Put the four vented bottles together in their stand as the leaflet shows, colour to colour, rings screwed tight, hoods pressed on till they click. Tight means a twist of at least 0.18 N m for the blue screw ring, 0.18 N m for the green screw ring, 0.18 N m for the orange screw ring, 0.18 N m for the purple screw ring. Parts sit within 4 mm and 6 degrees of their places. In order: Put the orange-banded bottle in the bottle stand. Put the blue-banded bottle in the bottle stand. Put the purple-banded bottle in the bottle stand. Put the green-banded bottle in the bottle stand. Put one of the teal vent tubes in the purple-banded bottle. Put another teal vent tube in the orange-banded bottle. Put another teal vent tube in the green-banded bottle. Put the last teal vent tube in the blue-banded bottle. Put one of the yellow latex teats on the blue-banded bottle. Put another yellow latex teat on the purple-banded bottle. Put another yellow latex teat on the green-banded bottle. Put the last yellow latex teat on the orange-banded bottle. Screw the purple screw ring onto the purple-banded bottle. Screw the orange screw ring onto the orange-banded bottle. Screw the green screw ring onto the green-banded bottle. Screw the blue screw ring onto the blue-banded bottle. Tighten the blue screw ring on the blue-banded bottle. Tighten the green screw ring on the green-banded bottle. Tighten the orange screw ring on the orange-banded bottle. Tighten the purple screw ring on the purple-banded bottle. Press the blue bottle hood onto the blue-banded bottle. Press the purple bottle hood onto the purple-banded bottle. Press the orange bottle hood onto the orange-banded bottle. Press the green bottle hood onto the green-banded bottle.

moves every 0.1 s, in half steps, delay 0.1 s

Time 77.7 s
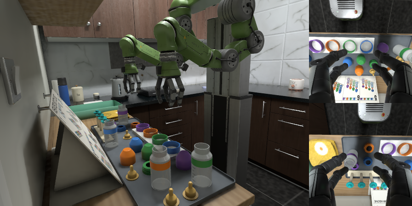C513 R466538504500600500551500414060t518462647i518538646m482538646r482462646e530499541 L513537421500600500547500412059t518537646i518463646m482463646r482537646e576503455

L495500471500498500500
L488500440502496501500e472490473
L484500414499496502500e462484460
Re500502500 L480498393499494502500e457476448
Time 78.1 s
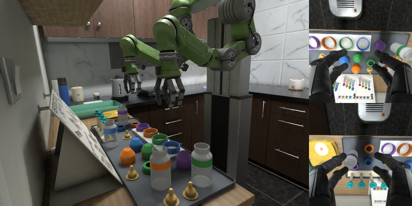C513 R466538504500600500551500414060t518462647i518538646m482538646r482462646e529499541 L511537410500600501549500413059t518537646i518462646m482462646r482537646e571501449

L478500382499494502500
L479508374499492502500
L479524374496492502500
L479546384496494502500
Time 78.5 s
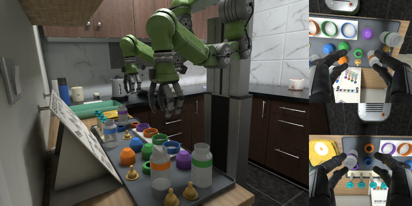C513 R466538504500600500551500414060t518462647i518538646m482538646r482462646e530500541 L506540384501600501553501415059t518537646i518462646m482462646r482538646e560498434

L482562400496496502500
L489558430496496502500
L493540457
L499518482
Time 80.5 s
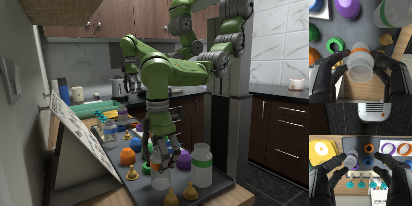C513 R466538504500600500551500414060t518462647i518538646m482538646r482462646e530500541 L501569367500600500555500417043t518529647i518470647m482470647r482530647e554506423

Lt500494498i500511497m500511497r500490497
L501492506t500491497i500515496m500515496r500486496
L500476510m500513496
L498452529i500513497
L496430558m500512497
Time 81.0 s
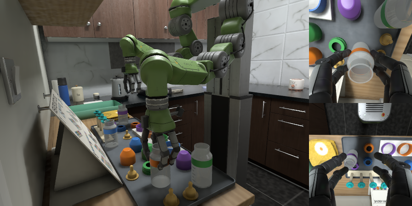C513 R466538504500600500551500414060t518462647i518538646m482538646r482462646e530500541 L500564369500600500556500417039t519528646i518472646m482473646r482528646e554505425

L491432592500502500500
L489452621
L487476637503502500500
L486490639503502500500
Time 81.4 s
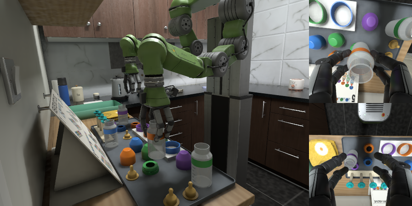C513 R466538504500600500551500414060t518462647i518538646m482538646r482462646e530500541 L497554395499600499554500416039t519528646i518472646m482473646r482528646e559506438

L486498639503504500500
L486500639
L486500641502502497500
L486500641502502497500
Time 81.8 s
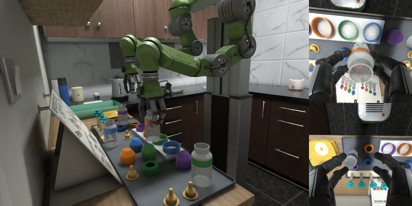C513 R466538504500600500551500414060t518462647i518538646m482538646r482462646e529500541 L494554420500600499553499415039t519528646i518473646m482473646r482528646e564507451

L487500634503504500500
L488502625
L491508602
L494518569503502500500
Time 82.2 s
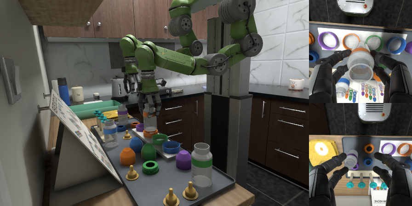C513 R466538504500600500551500414060t518462647i518538646m482538646r482462646e529500541 L492555445500600499552499414039t519528646i518473646m482473646r482528646e567507458

L496518538
L501510516
L502502504
hold
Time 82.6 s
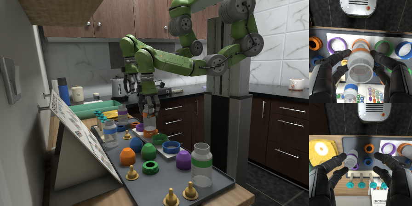C513 R466538504500600500551500414060t518462647i518538646m482538646r482462646e529500541 L491557450500600500551500414039t519528646i518473646m482473646r482528646e567507459

hold
R488508503t500501500 L503504500
R468520505500498500500 L503512500
R441546510500496500500 L501516498e503500500
R425566512500494500500e472524491 L500518500e502498501
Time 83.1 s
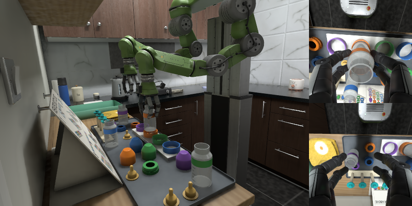C513 R462541505500600500552500414059t518462647i518538646m482538646r482462646e525502539 L491559450500600500551500414039t519528646i518473646m482473646r482528646e567508459

R433564511499494502500e456528488 L502522501e502498501
R454544507 L503524500
R478522506500498503500 L504520501
L503510500t500494499i500509498m500509498r500490498
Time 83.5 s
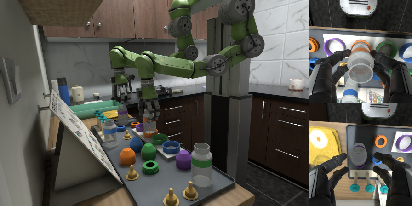C513 R449553506501600500555499416059t518463647i518538646m482538646r482462646e517506537 L491564450500600500551500414039t519528646i518472646m482473646r482528646e568508459

L504508501t500498500i500503500m500503500r500497500
Lt500501500i500499500m500499500r500501500
Lt500501500i500499500m500499500r500501500
L502500501t500502500i500498500m500498500r500502500
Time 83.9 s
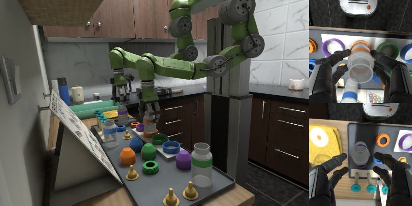C513 R449553507500600500555500416059t518463647i518538646m482538646r482462646e518507537 L491565450500600500551500414042t519529646i518471646m482471646r482529646e568509459

L502488501t500502500i500498500m500498500r500502500
L503468500t500502500
L503444500t500506500i500493500m500494500r500506500
R504498501 L500430500m500494500
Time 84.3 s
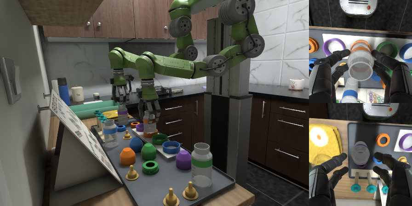C513 R449553507500600500555500416059t518463647i518538646m482538646r482462646e518507537 L491561450500600500551500414046t519531646i518469646m482469646r482532646e568506459

L488442496500510500500r500505500
L469464488500522500500t500502500m500497500
L438484479500542497500
L408494469498560499500
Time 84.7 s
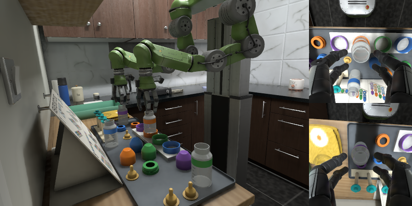C513 R449553507500600500555500416059t518463647i518538646m482538646r482462646e518507537 L486551449499600500541500409057t519537646i518463646m482464646r482537646e559502458

L386498461500574500500
L380500459500580503500
L384498460500578503500
L397498466499570504500
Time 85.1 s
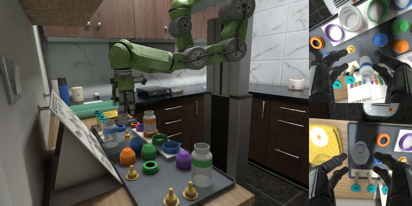C513 R448553506500600500555500416059t518463647i518538646m482538646r482462646e518507537 L460551440502600501483501401057t519537646i518463646m482463646r482537646e535496452

L427502476499552504500
L457508484498532506500
L483508492498514506500
L497502498499504504500
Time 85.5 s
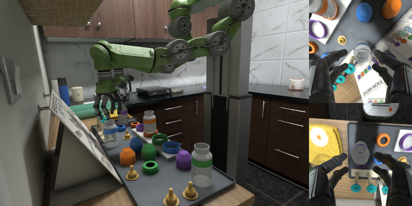C513 R449553507500600500555500416059t518463647i518538646m482538646r482462646e518507538 L448552436501600501458501409057t519537646i518463646m482463646r482537646e524491450

L503500500
hold
hold
hold
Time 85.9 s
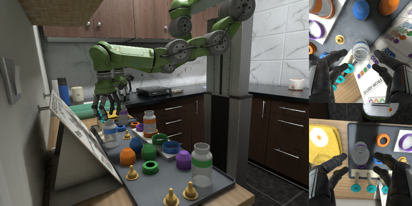C513 R449553507500600500555500416059t518463647i518538646m482538646r482462646e518507537 L448553436500600500457500410057t519537646i518463646m482463646r482537646e525491450

hold
R504498501 L503500500
hold
hold
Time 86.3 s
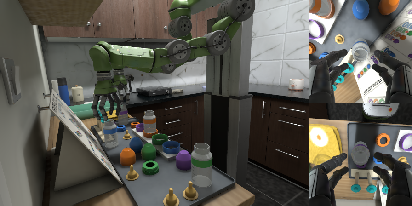C513 R449553507500600500555500416059t518463647i518538646m482538646r482462646e518507538 L448553436500600500457500410057t519537646i518463646m482463646r482537646e525491450

hold
L503516500
L503538500
L506558499
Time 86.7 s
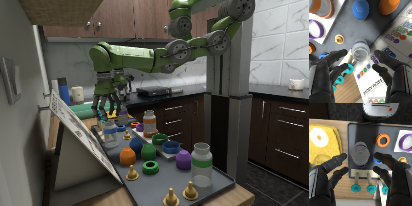C513 R449553507500600500555500416059t518463647i518538646m482538646r482462646e518507538 L448555436500600500457500409058t519537646i518463646m482463646r482537646e524492450

L504564501
L504552501
L503534500t499498500i500503500m500502500r500497500
L503520500t499492500i500508500m500508500r500492500
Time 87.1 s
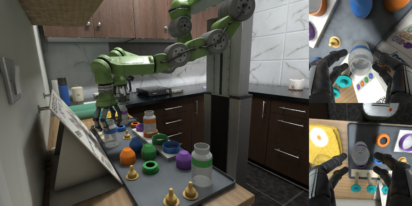C513 R449553507500600500555500416059t518463647i518538646m482538646r482462646e518507538 L448567436500600500457500410057t519537646i518463646m482463646r482537646e524495450

L504512498t500489500i500512500m500512500r500488500
L503502500t500489500i500512500m500511500r500489500
L504500501t500499500i500503500m500502500r500498500
Lt500497499i500508498m500507498r500494498
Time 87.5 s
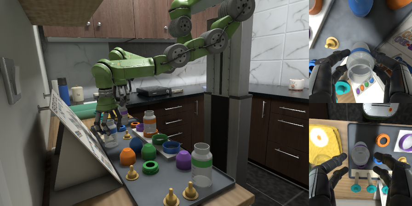C513 R449553507500600500555500416059t518463647i518538646m482538646r482462646e518507538 L448569435500600500457500409042t518529647i518470647m482470647r482529647e524495450

L504498501t500492497i500513496m500513496r500488496
L503486500
L504468498m500511497
L514444495
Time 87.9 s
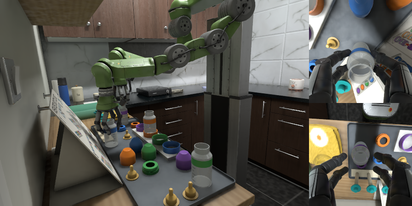C513 R449553507500600500555500416059t518463647i518538646m482538646r482462646e518507538 L448565435500600500457500410041t519529646i518472646m482472646r482528646e524495450

L529432492498498499500e524504498
L555440482500494500500e541522494
L582460470501490498500
R504498498 L605482460501488498500
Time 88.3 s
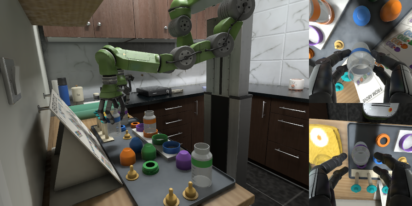C513 R449553507500600500555500416059t518463647i518538646m482538646r482462646e518506538 L458555432499600500461500408041t519529646i518472646m482472646r482528646e534500449

L618494453500486497500
L625500453500486497500
L625500453501486498500
L625500453502486497500
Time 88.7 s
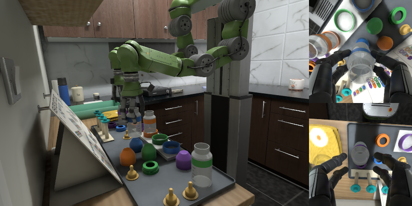C513 R449553506500600500555500416059t518463647i518538646m482538646r482462646e518506538 L483554422498600500470499405041t519529646i518472646m482472646r482528646e555508449

L623500454501486496500
L613502459500486497500
L600506463500488497500
L574514474500492497500
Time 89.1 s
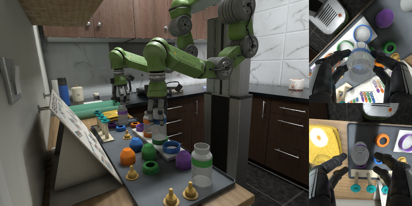C513 R449553507500600500555500416059t518463647i518538646m482538646r482462646e518506538 L506555414499600500480500402041t519529646i518472646m482472646r482528646e572511451

L546520483500496497500
L522516492
hold
hold
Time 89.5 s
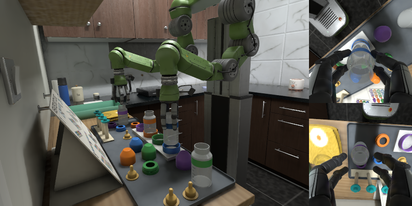C513 R449553506500600500555500416059t518463647i518538646m482538646r482462646e518506537 L512558411500600500481500402041t519529646i518472646m482472646r482528646e575513452

hold
L503498502500498500500
hold
R502508501 L502506501500500500500
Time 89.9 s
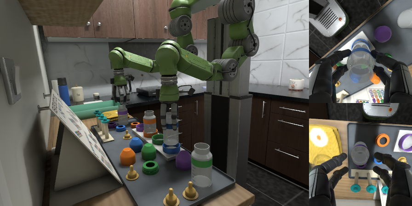C513 R449553506500600500555500416059t518463647i518538646m482538646r482462646e518506538 L512558412500600500482500402041t519529646i518472646m482472646r482528646e575513453

R502528501 L503518500
R502548501 L503528500
R502562501 L503530500
R502560501 L502524501
